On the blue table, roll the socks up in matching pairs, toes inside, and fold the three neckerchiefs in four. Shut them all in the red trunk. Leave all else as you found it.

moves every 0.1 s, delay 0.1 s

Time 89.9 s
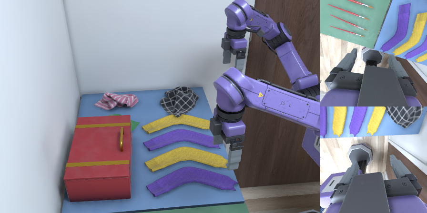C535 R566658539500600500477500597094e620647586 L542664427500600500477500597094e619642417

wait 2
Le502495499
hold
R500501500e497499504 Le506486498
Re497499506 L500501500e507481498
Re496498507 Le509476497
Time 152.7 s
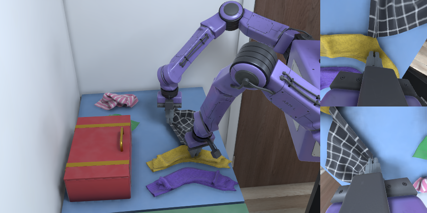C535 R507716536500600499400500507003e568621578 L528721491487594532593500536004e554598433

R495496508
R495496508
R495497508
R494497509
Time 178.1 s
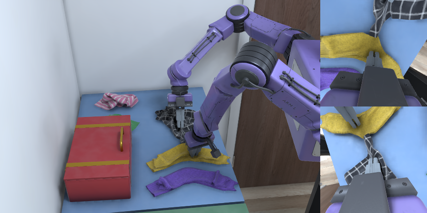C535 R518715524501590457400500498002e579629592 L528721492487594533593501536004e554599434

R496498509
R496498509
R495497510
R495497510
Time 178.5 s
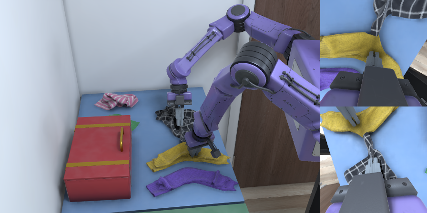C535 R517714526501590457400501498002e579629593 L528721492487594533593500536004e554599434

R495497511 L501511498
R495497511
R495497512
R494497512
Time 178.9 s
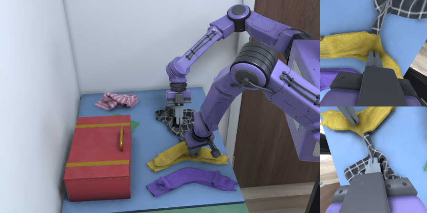C535 R517713528502590457400501498002e580629594 L528721493487593533593500536004e554599434

R499501501500500500500
R498502499501500500500
hold
hold
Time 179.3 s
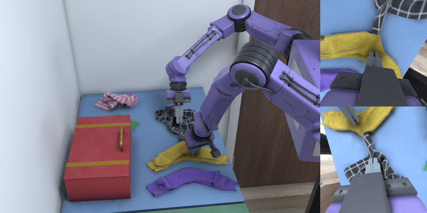C535 R517713528502590456400501498002e580629593 L528721493487593534593500536004e554599434

R497500503
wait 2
R496499505502501501500 L501512496
R496498507
R495497509
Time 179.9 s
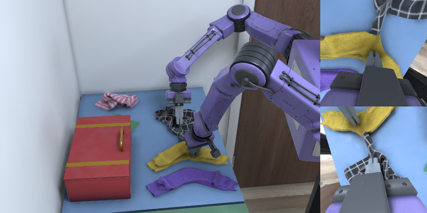C535 R517713528502590457400501498002e580629593 L528721493487593534593500536004e554599434

R495497510
R494497511
R494497512
R493496513502501501500
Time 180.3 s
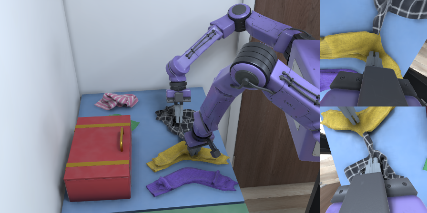C535 R517712529502590457400501498002e580629594 L528721493487593534593500536004e554599434

R493496513
R493496514
R494496514
R493495515503501501500
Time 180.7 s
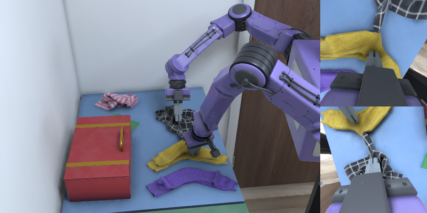C535 R516712531501590456400501498002e581629594 L527721493487593535593500536004e554599434

R493495515 L502513493
R493495515
R499502500501500500500
R498503498
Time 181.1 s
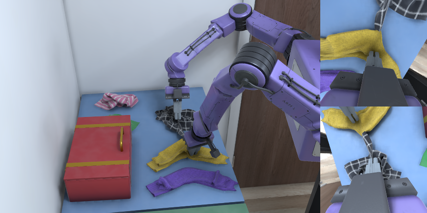C535 R515711532501590457400501498002e581628595 L527721494486593535593500536004e553599434

R498503499
R496500503502501501500
hold
hold
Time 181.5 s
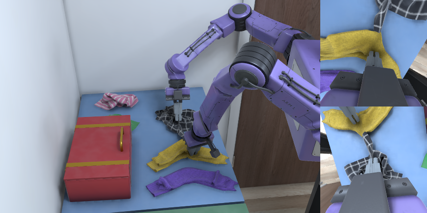C535 R516712531502590456400501498002e581628594 L527721494486593535593500536004e553599434

R500500505505506501500
R505500505507510501500
R509499505508514500500
R511498504508516500500 L502514493
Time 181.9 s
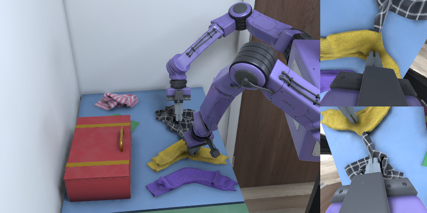C535 R517712531499591459400500504002e582626595 L527721494487593535593500536004e553599434

R511498504508516500500 L502513493
R511498504508516500500
R512498503508516499500
R512499503508516499500e506482498
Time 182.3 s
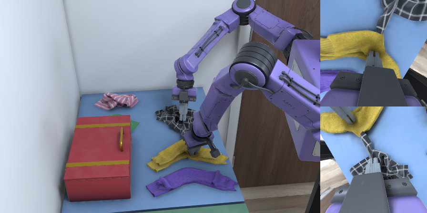C535 R522711531493594467402500521002e584620595 L527721494487593535593500536004e553599434

R513499502507516499500e505484498
R514500501506515499500
R515499500505514498500
R516500500505513498500
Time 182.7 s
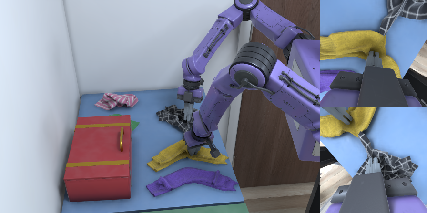C535 R526711531489596474407499537002e586616594 L527721494487593534593500536004e553599434

R517500499505513498500 L502513493
R517500499505513498500
R517500499505513498500
R517500499505513497500
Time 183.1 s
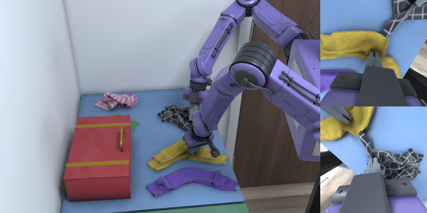C535 R532711530487597480413499550002e586611592 L527721494487593534593500536004e553599434

R517500499505513497500
R516500499504512497500
R512501500503509498500
hold
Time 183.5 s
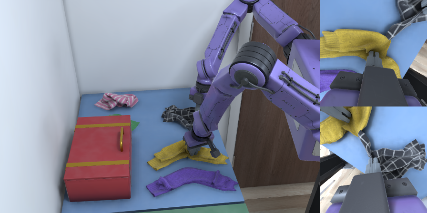C535 R537711529487598485421499561002e586606589 L528721493487593534593500536004e553599434

hold
R500500502 L501512494
hold
hold
hold
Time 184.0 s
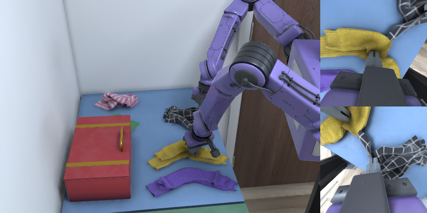C535 R538711529487598485423499563002e586606589 L528721493487593534593500536004e553599434

R498500499503507498500e494496492
R496500496504514496500
R495500494505519494500
R494500492506521493500
R494500492505522493500
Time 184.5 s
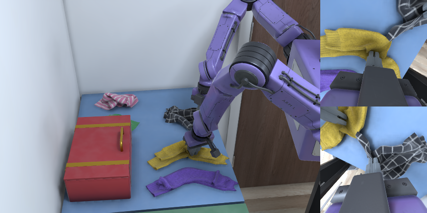C535 R538711528489599490432500573002e582603583 L528721493487593534593500536004e553599434

R494500491505522493500
R494501491505523493500
R494501491505523493500e484495474
R494501490505523493500 L501512495
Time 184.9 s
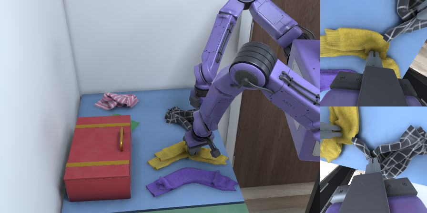C535 R536711525495600497452500587002e577600574 L528721493487593534593500536004e553599434

R494500490504521493500
R495500492503515495500
hold
hold
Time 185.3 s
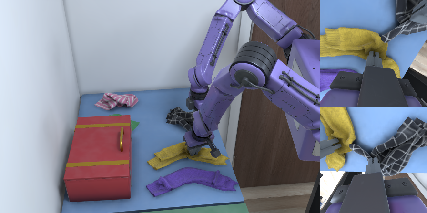C535 R535711522502600502471499596002e573599568 L528721493487593533593500536004e554599434

L501511496
hold
hold
hold
R507498538
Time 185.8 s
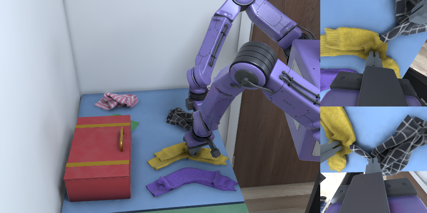C535 R535711522502600502472499596002e573599568 L528721493487593533593500536004e554599434

R514496569e540499551 L501511496
R515497569e541501551
R511499545
hold
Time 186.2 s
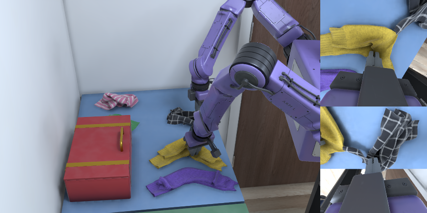C535 R539710539502600499473501596003e584600582 L528721494487593534593500536006e553599434

hold
L499512492
R499500507
hold
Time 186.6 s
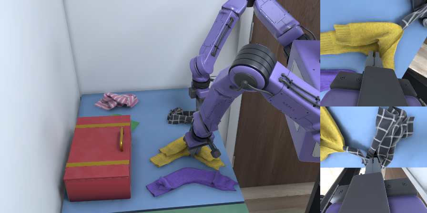C535 R539709540502600500473501596003e584600583 L528721493488593535593499536006e553599433

hold
hold
R495502502502493500500
R492503498502486501500
